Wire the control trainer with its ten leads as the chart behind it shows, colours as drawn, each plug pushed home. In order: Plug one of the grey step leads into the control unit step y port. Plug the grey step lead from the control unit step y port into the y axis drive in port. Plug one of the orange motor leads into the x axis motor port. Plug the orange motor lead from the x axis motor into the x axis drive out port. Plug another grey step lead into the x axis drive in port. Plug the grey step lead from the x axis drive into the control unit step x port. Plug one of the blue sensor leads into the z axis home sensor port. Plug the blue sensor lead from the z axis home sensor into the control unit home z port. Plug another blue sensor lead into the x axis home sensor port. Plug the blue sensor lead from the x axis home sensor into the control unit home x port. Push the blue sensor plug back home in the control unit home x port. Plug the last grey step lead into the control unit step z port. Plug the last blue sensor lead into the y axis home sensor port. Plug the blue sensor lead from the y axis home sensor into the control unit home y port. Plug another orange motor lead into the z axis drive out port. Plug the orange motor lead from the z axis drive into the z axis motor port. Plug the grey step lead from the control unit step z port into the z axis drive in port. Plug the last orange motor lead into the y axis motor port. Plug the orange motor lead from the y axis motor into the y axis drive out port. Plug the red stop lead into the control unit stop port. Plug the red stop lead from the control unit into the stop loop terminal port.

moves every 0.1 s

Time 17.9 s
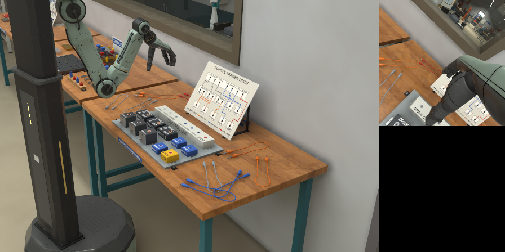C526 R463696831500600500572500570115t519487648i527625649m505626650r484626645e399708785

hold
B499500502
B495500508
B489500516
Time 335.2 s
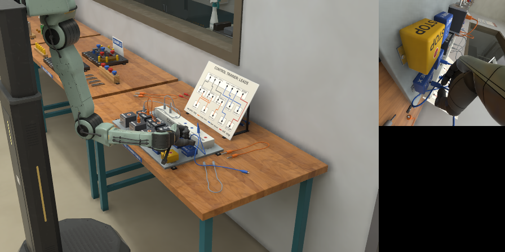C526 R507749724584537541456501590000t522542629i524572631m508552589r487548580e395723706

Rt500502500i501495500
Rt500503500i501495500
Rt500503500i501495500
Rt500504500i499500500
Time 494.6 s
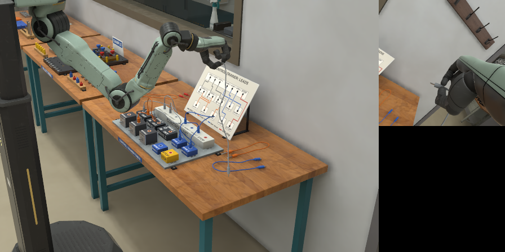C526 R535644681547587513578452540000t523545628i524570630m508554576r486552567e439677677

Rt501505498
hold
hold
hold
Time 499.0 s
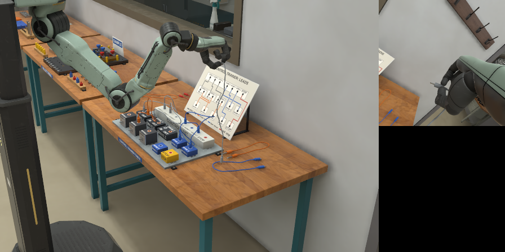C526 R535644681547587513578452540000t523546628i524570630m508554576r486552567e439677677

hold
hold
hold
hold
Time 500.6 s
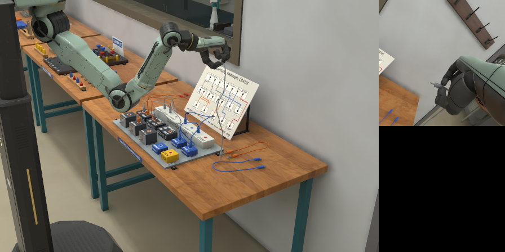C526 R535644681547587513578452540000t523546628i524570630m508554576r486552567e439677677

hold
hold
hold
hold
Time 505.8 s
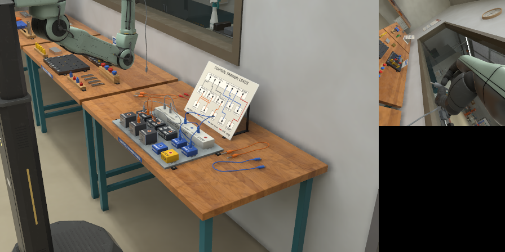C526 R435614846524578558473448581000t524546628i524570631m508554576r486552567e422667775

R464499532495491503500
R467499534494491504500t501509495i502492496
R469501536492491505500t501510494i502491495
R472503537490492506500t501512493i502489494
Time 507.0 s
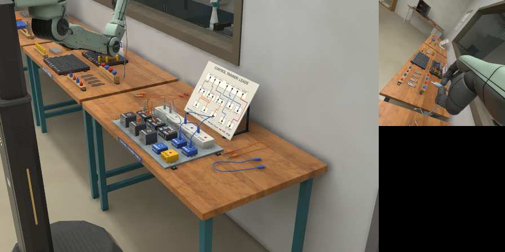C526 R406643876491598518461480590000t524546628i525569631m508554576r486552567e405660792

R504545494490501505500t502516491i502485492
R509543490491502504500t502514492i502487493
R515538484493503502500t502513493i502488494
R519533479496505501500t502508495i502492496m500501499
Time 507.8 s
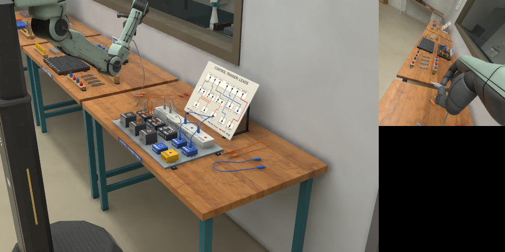C526 R421675859484599503473493596000t524546629i524569631m508555575r486552567e408678776

R526529473495506502500
R525527474496504500500
R524523475498502498500t501508495i501493496
R523518477501499495500t501508496i501493497
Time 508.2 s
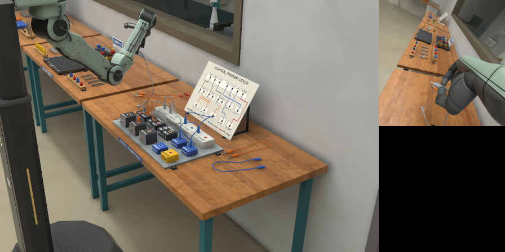C526 R432687848484599500480497598000t524546629i524569631m508554576r486552567e411685766

R523512478503496492500
R523508478505494489500
R522506479507492487500
R522506479508491486500
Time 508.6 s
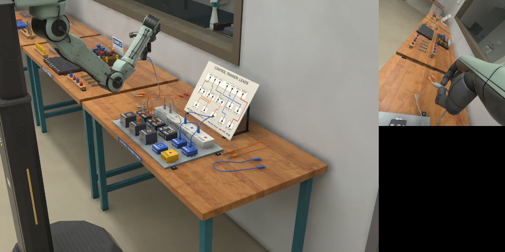C526 R443691838499600507471493595000t524546629i524569631m508554576r486552567e412691758

R523505478508492486500
R523506478508492487500
R523507478508492487500
R523508478508492486500
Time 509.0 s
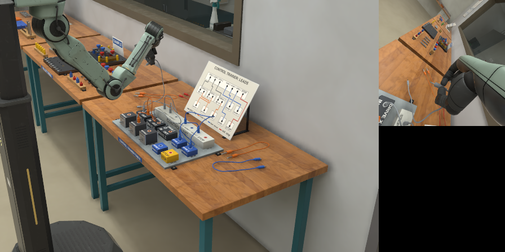C526 R454694829517596521457488590000t524546629i524569631m508554576r486552567e412696749

R523508478508492486500
R522508480507492488500
R514505488504495492500
R505502496
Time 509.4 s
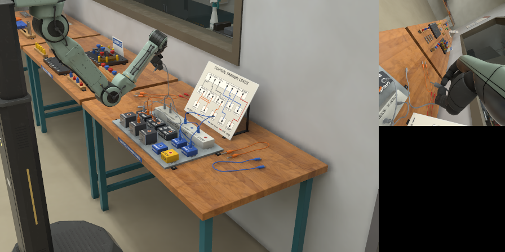C526 R463697822530589534446487583000t524546629i524569631m508554576r486552567e411700741

hold
hold
hold
R510504490503496495500
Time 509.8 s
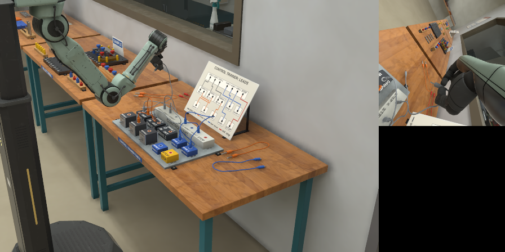C526 R463697822531589533446488583000t524546629i524569631m508554576r486552567e411700741

R520509481507493489500
R523512477509492487500t502509495i502492496
R523513477508492486500t501508496i501493497
R522514478508492486500
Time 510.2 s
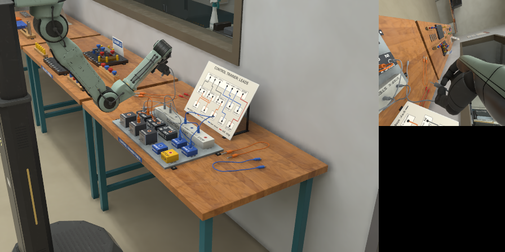C526 R473701814542577548434489574000t524546629i525569631m508554576r486552567e410703732

R521516480508492486500
R521519481508492486500
R520521482508492487500
R517525483507493488500
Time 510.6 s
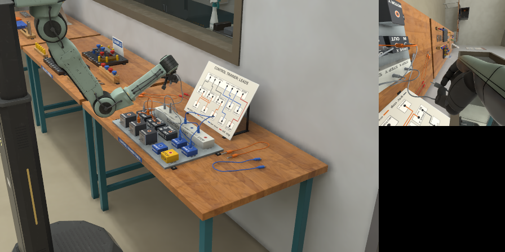C526 R483708806549561563424495564000t524546629i524569631m508554576r486552567e408706725

R514529486505495490500
R510533491504496493500
R505535495502497495500
R503535497501499497500
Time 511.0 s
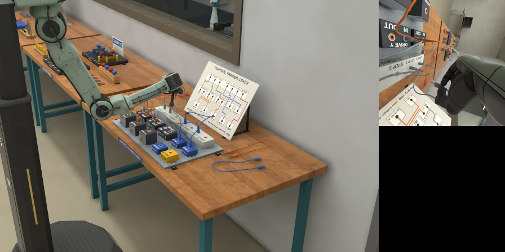C526 R488720802550551570419499559000t524546629i524569631m508554576r486552567e405707721

R501534498t502509495i502492496
R500529499t502511494i502490495
R499523500t502512493i502489494
R500515500t502514492i502487493
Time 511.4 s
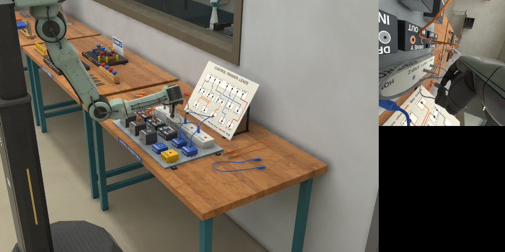C526 R488735802551550570419500558000t524546629i524569631m508554576r486552567e404708720

R500509500t502513492i502488493
R500504500t501509495i501493496m500501499
Rt501508496i501494497
R500500500
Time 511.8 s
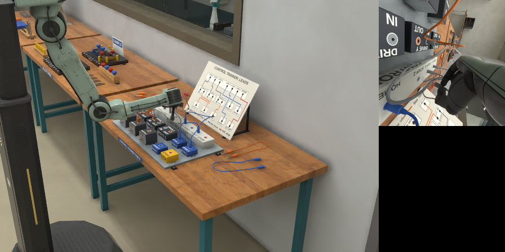C526 R488737802551550570419500559000t524546629i524569631m508555575r486552567e403708720

hold
R500500500
hold
hold
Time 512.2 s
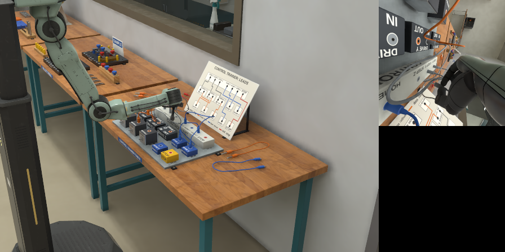C526 R488737802551550570419500559000t524546629i524569631m508555575r486552567e403708720

hold
hold
hold
hold
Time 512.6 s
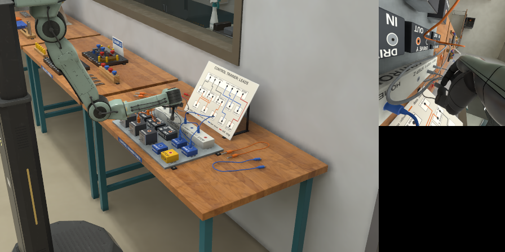C526 R488737802551550570419500559000t524546629i524569631m508555575r486552567e403708720

hold
R500503500501500499500
R499506500503500497500
R499510500505500495500t499507496i501492496m500499501
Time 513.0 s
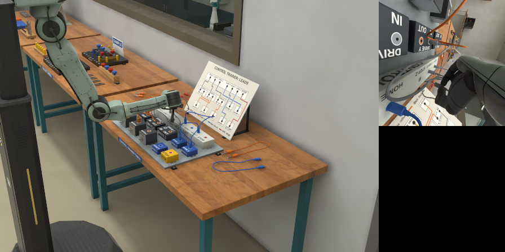C526 R488739802552546572419501559000t524546629i524569631m508555575r486552567e403709720

R499513499506500494500
R498514500506500494500
R498512500506500494500
R499508500504500496500
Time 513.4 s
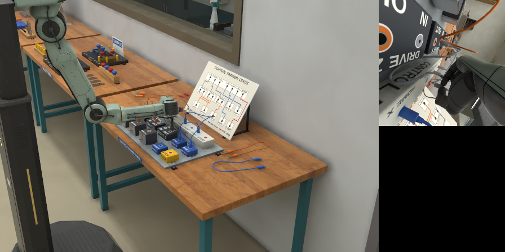C526 R488744802556535575419503559000t523546629i524569631m508554576r486552567e400710719

R500505500
R500502500
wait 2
R500501500
R500501500499500501500
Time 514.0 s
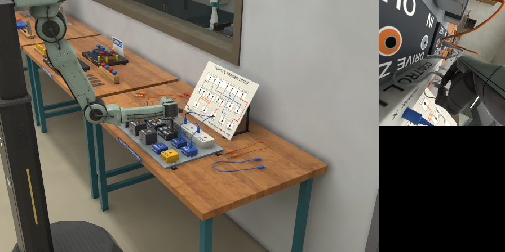C526 R488745802556534575419503559000t523546629i524569631m508554576r486552567e400710719

R500501500499500502500
R500502501499500503500
R500503500
R500502500
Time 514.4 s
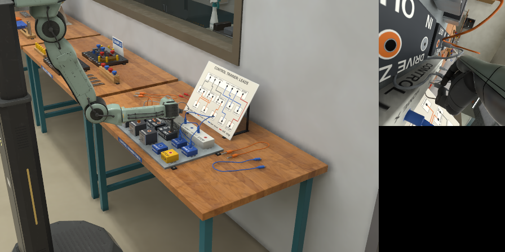C526 R488746802555537575419501559000t523546629i524569631m508554576r486552567e400710719

R500502500
R500503500
hold
R501502500
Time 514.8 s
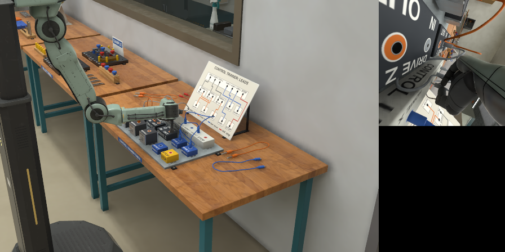C526 R488747802555537575419501559000t523546629i524569631m508554576r486552567e400710719

hold
R500501500t501508496i502492496
Rt501510495i502490495
Rt501512494i502489494
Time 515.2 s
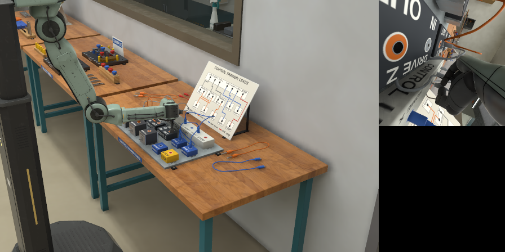C526 R488747802555537575419501559000t523546629i524569631m508554576r486552567e401710719

Rt501513493i502487493
Rt502514492i503486492
R500502500t502516491i503484491
R500503500
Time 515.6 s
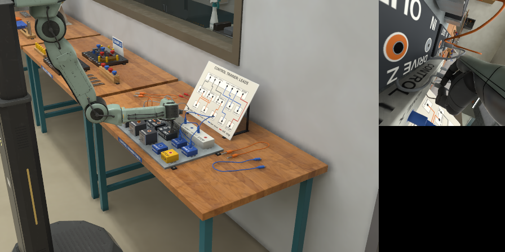C526 R488747802555537575419501559000t523546629i527570631m508554576r486552567e401710719

R500505500
R501507498t502516491i497483489
R502507498
hold
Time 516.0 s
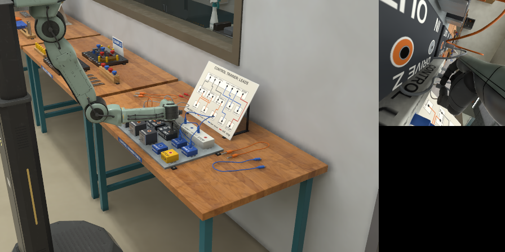C526 R488749802555537575419501559000t519547628i524570632m508554576r486552567e401709719

R500503500
hold
hold
hold
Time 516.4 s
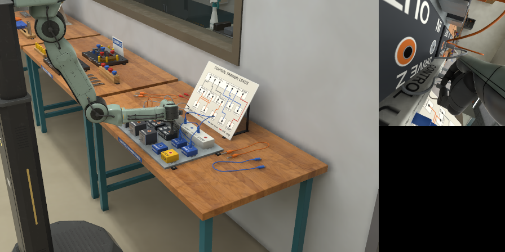C526 R488749802555537575419501559000t519547628i524570632m508554576r486552567e401709719

R500502500r500499501
R500501500t505510494i503488493m500500503r500498503
R500500500t504500498i501496497m500500507r500498506
R500499500t503494500i499503499m500497510r500497510
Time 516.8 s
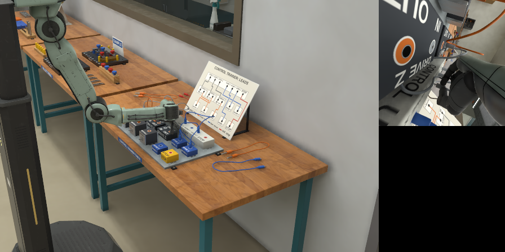C526 R488749802555537575419501559000t520546628i525569631m508553579r487550570e401710719

R501497500t503493500i499504499m500499509r500498510
R502494500t501494501i499505500m500500507
R502493501t500497501m500500503
R502495501i500501500m500500502
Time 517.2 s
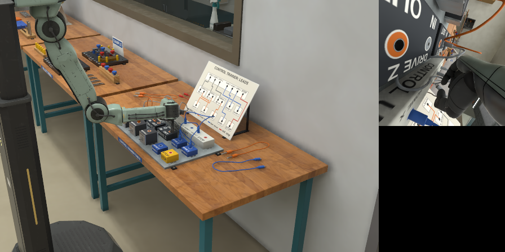C526 R488747802555537575419501559005t522539629i524574630m508552589r487548580e401709719

R501497500t500501500i500499500
Rm500501500
hold
hold
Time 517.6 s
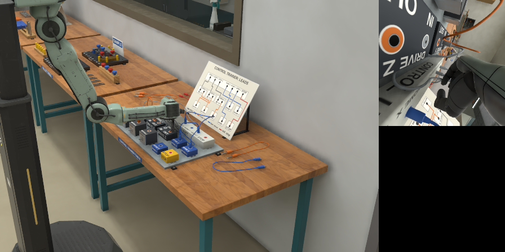C526 R489746802555537575419501559004t522539629i524573630m508552589r487548580e401709719

Rt500502500i500498500
Rt500504500i501495500
hold
Rt500504500i501495500
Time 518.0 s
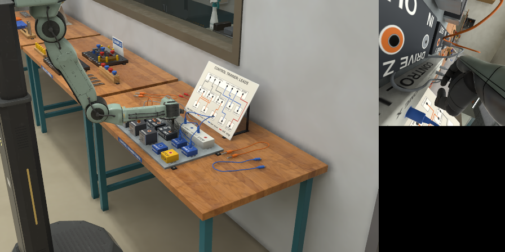C526 R488746802555537575419501559000t523543629i525569630m508553589r487548580e401709719

Rt500503500i500495500
Rt500503500i500495500
Rt499504500i500495500
Rt500504500i501495500
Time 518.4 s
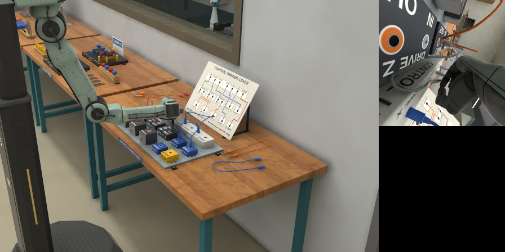C526 R488746802555537575419501559000t522546629i525564631m508553589r487548580e401709719

Rt500504500i501495499
R500501500t500505499
R500503500t500506499
R500504500t500506499
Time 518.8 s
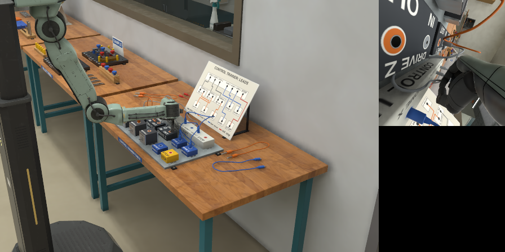C526 R488746802555537575419501559000t522548630i525562632m508553589r487548580e401709719

R499505500t501504498i500498498
R499505500t501506496i501493496m500500499r500500498
R499505500t502512492i502487492m500500496r500500496
R500505500t503518489i504482488
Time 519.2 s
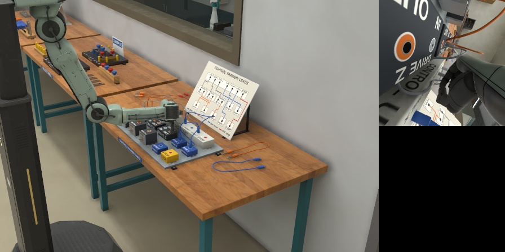C526 R488748802555537575419501559000t522549630i525563632m508553589r487548579e401709719

R500505500t503519488i503482487m500500496r500500496
R499504500m500500496r500500497
R499503500i503483488m500500496r500500497
Rm500500496r500501497
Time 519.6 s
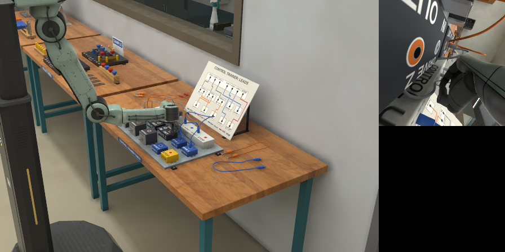C526 R488750802555537575419501559000t521550629i526561631m508553582r487548574e401709719

Rm500500496r500501497
Rm500500496r500501497
Rm500500497r500501497
Rm500501497
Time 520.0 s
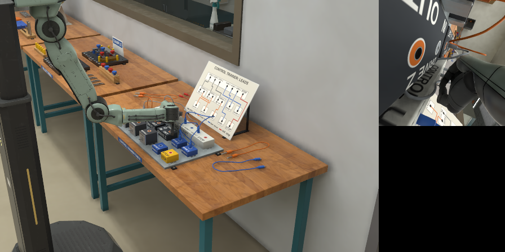C526 R488750802555537575419501559000t521550629i526561631m508553578r487550570e401709719

Rr500501498
Rr500502499
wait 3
Rt504517489i503484489
Rt503510493i502491493m500499504r500498503
R500501500t502497499i499505498m500498509r500499506
Rt502488501i499513500m500499508r500496509
